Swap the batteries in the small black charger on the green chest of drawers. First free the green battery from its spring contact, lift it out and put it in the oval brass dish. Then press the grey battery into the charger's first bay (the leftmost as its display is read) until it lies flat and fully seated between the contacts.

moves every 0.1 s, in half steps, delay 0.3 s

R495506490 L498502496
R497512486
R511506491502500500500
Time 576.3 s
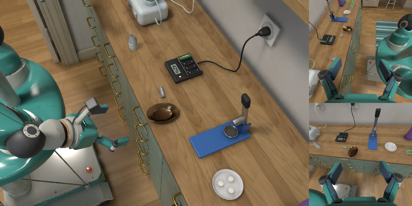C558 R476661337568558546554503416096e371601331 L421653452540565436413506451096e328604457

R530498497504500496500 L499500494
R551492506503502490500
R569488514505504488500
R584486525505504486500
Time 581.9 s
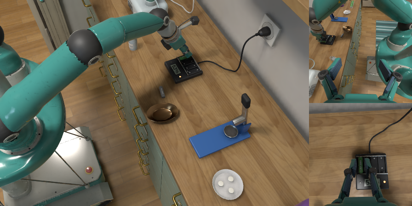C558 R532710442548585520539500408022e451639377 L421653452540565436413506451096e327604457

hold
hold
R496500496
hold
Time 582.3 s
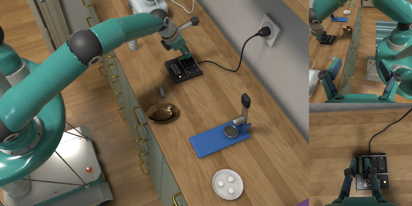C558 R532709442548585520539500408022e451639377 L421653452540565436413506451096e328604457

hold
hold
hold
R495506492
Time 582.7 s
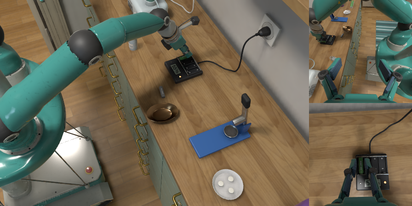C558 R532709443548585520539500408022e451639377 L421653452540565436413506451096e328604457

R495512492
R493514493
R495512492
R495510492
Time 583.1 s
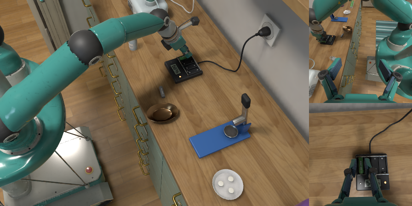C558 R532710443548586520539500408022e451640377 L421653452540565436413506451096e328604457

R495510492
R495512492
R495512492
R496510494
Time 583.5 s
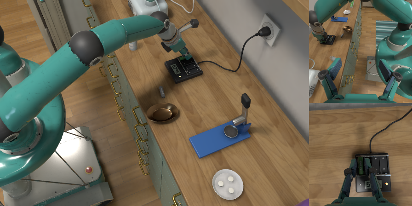C558 R532713442548585520539500408022e451640378 L421653452540565436413506451096e328604457

R494514495
R496502494 L500502496
hold
L500502496
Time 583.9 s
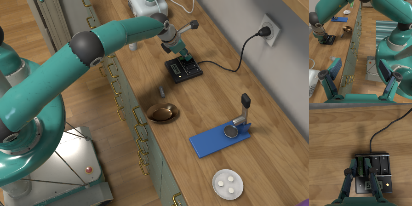C558 R532714442548585521539500408022e452641378 L421653452541565436413506451096e328604457

R493502493
hold
hold
R495502492500500500490
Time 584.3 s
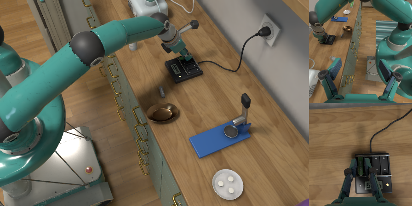C558 R532714442548585520539500408022e452641378 L421653452540565436413506451096e328604457

R495502492500500500490
R495502492500500498490
hold
R496502494500502500484
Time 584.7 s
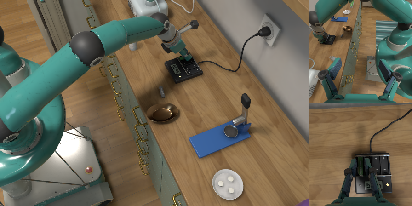C558 R532714442548586520539500408022e452641378 L421653452540565436413506451096e328604457

hold
hold
hold
hold
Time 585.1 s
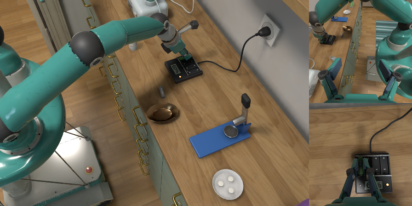C558 R532714442548585520539500408013e452641378 L421653452540565436413506451096e328604457

R496498494
R496494494
R495488492
R493484493
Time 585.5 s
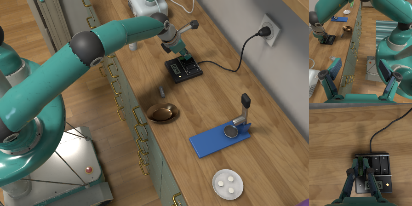C558 R532713442548586520539500408013e452641378 L421653452540565436413506451096e328604457

R493484493
R496486494
R496488494
R493492493
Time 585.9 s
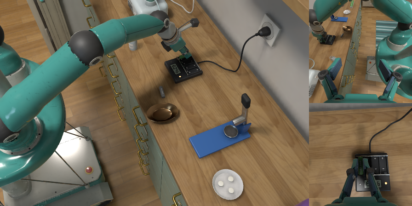C558 R532710442548585520539500408013e451639377 L421653452540565436413506451096e328604457

R493496493
hold
hold
hold
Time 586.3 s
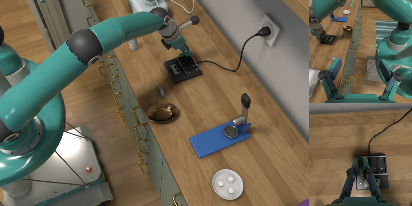C558 R532708442548585520539500408013e450639377 L421653452540565436413506451096e328604457

R493490485
R488478471
R480476452500512500500
R474484434500524502500
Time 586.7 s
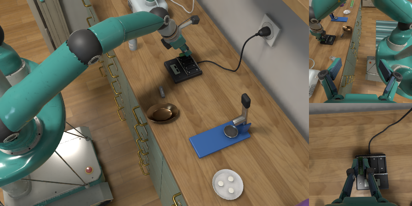C558 R531707442548585520539500408013e450638377 L421653452540565436413506451096e328604457

R471490422500530502500
R471494418498534502500
R471498416498536504500
R471500416500536504500
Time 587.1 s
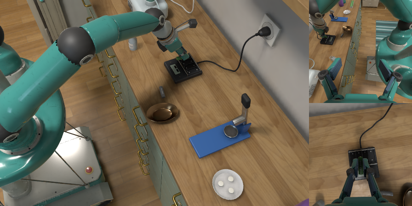C558 R527703429550586514525501403013e446628368 L421653452540565436413506451096e328604457

R471502416500534502500
R469504416498534502500
R469508418498534504500
R469510418500534504500
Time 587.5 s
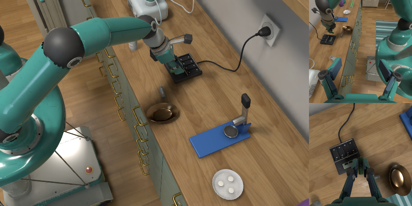C558 R521703412550587500499501400013e442622360 L421653452540565436413506451096e328604457

R469510418500534502500
R469512418500534502500
R472514426500532504500
R476514434498528504500
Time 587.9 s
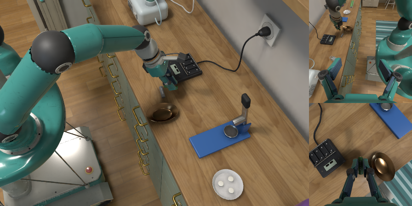C558 R514704394546588488473501404013e439617352 L421653452540565436413506451096e328604457

R481510447498522502500
R485508463500516502500
R490506481
R497502492
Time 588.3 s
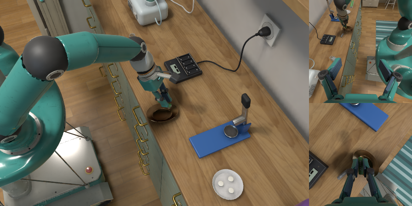C558 R509707381540589478453500412013e438616346 L421653452540565436413506451096e328604457

hold
hold
R498520498
R498536500
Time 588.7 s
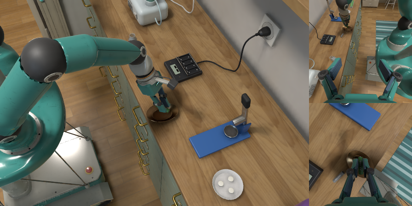C558 R508707379539589477450500413013e438616346 L421653452540565436413506451096e328604457

R498538498500500498500
R498532498
R498526496
R498520496500500500511
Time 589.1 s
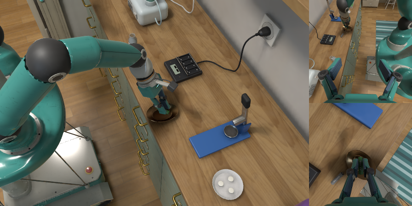C558 R508713379539589477450500413013e440618347 L421653452540565436413506451096e328604457

R498512496
hold
hold
hold
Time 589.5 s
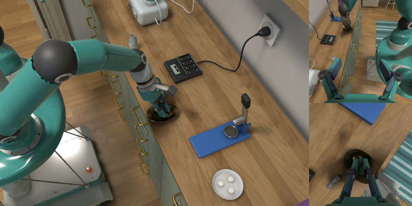C558 R508717379539589477450500413019e442620348 L421653452540565436413506451096e328604457

hold
R498484498
R498468502500502500503
R498458518500514498500
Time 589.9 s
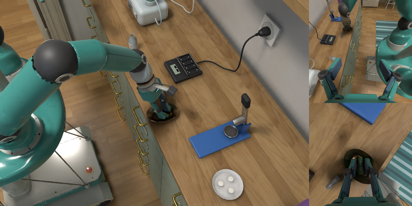C558 R508717379539589477450500413024e442620348 L421653452540565436413506451096e328604457

R497458532500530498506
R496472547498544498500
R495488555498552498500
R495502559498556498500
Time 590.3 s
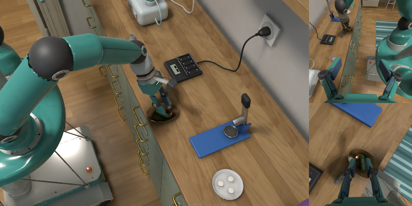C558 R508709384537589472440500420030e440618351 L421653452540565436413506451096e328604457

R495508557496558498503
R492512551496554498500
R492514545498548498500
R493514531500536498500
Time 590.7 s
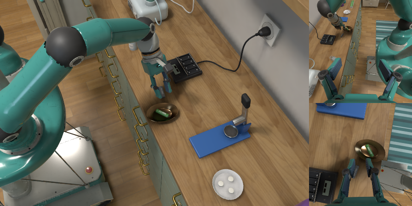C558 R508707397523587457412499452033e446628368 L421653452540565436413506451096e328604457

R493512517500522498500
R494506504500510498500
hold
R496502494500500500500
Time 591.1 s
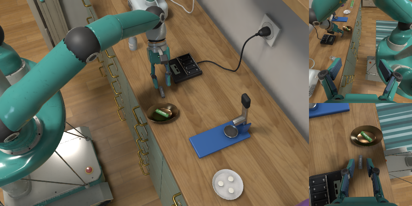C558 R507710406510587451402499478033e449639379 L421653452540565436413506451096e328604457

hold
hold
R497500492
hold
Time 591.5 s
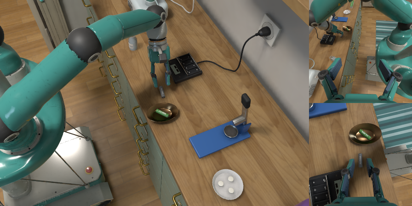C558 R507710406510587451402499480033e450640380 L421653452540565436413506451096e328604457

R497500492
hold
hold
hold
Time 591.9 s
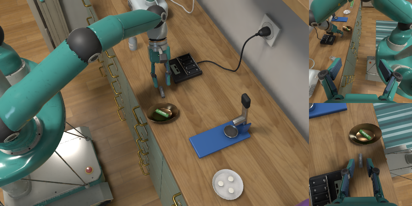C558 R507710406510587451402499480033e450640380 L421653452540565436413506451096e328604457

R496516494500500500497
R496530494500500500496
R496532494
R496528494
R496524494
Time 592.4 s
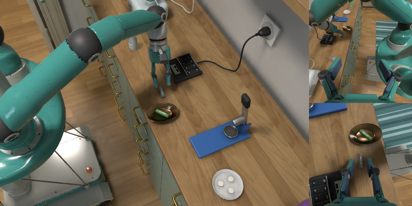C558 R507712406509587451402499480031e450641380 L421653452540565436413506451096e328604457

R496520494
R496512494
hold
hold
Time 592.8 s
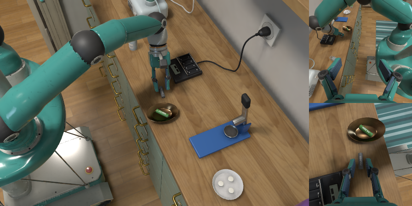C558 R507718406509586451402499480029e451643381 L421653452540565436413506451096e328604457

R496500494500500498471
hold
hold
hold
hold
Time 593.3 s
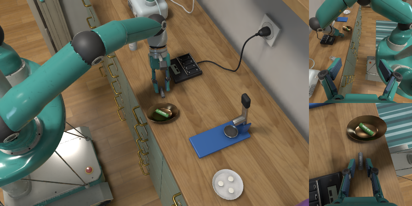C558 R507719406510586451402500480029e451643381 L421653452540565436413506451096e328604457

hold
hold
hold
hold
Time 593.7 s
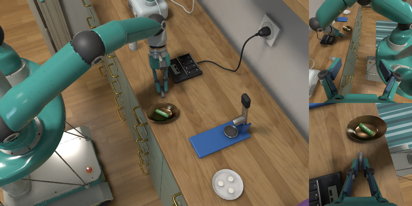C558 R507719406510586451402500480013e451643381 L421653452540565436413506451096e328604457

hold
R494502497
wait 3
R496484494
R498464496500498500500
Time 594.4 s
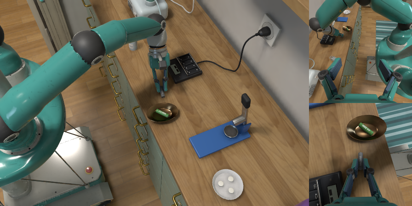C558 R507719406510586451402500480013e451643381 L421653452540565436413506451096e328604457

R504450506502490500500
R509448515502478502500
R514460525500460504500
R518476529502446504500
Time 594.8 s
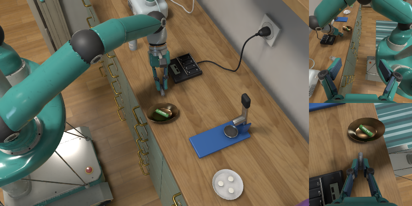C558 R508713407511587451402500478013e450641381 L421653452540565436413506451096e328604457

R521484530502442504500
R521486532502440504500
R519490535504440504500
R519494533504440506500
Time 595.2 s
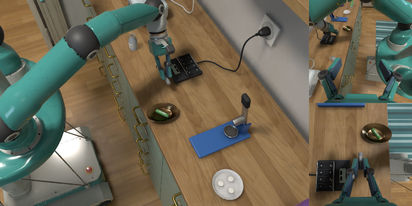C558 R512705414523588458415497448013e447638382 L421653452540565436413506451096e328604457

R519496533504440506500
R521498534504440504500
R519502535504440504500
R519504533502440506500
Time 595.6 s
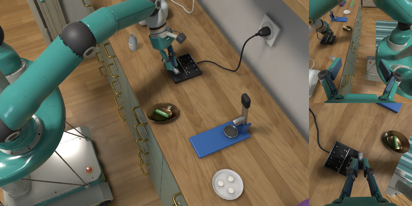C558 R518703423535590473447495415013e446636381 L421653452540565436413506451096e328604457

R517508533502438506500
R513514533502438506500
R511518529502442506500
R506522524502448506500
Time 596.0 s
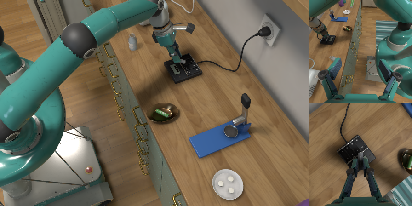C558 R523703432539592493491496401013e448637380 L421653452540565436413506451096e328604457

R501518516502460504500
R494516504500472504500
R488514497500486504500
hold
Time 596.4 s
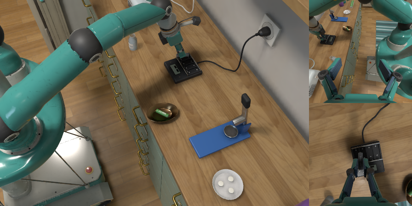C558 R527706440534594510532498405013e451643381 L421653452540565436413506451096e328604457

R481512488498498500500
hold
R481514488
R481518490
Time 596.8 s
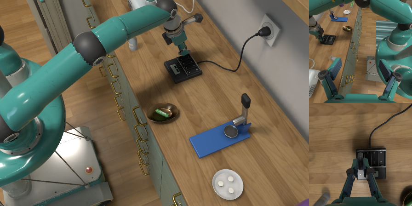C558 R528706442532594514540500408013e452644381 L421653452540565436413506451096e328604457

R483524489
R483530487
R483532487
R483528489
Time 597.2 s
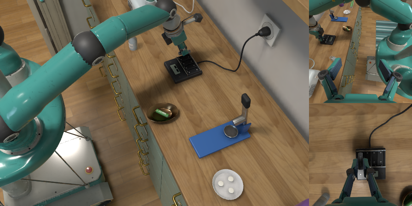C558 R528707442533593514540499408013e452645382 L421653452540565436413506451096e328604457

R483526489
R485522489
R485520489
R485518489
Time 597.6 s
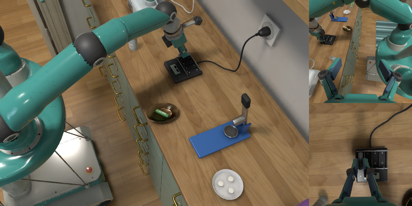C558 R529710442533593514540499408013e452646382 L421653452540565436413506451096e328604457

R489518491500500496500
R491516491505500490500
R495514492509500483500
R493516491508500481500
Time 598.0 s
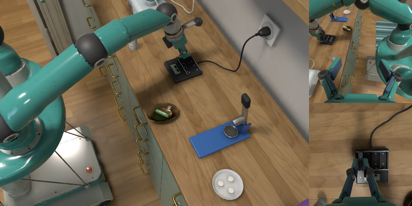C558 R530711442533593514540499408013e453647382 L421653452540565436413506451096e328604457

R491518493505500488500
R494514495503500494500
R494516495
hold
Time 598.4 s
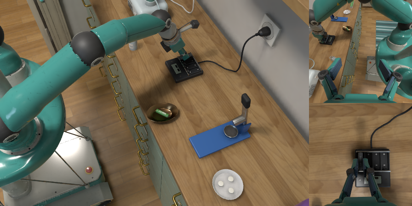C558 R530714442545587520540500408013e451640377 L421653452540565436413506451096e328604457

hold
R494508495
R494502495498502502510
R494500495500502502507
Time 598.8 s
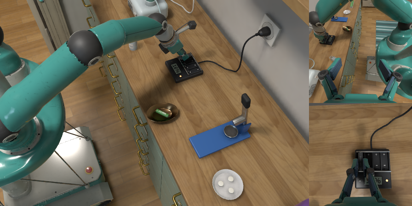C558 R529714442547586520540500408013e451639377 L421653452540565436413506451096e328604457

hold
R493500493500500500500
R495498492
R495490492
